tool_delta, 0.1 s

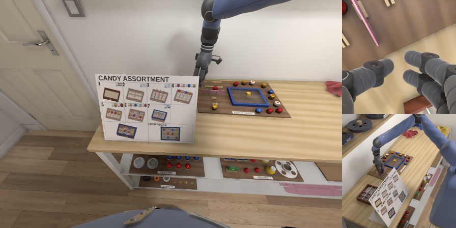R 166 453 653, -4 100 -7, -55 -8 -83, 13, tips 0 -19 177, 15 17 178, -15 17 178. Base. Camera 554, 0 75 67, 100 0 0

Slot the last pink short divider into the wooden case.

R538461500499503470501t500499500i500500500m500501500 B500500500
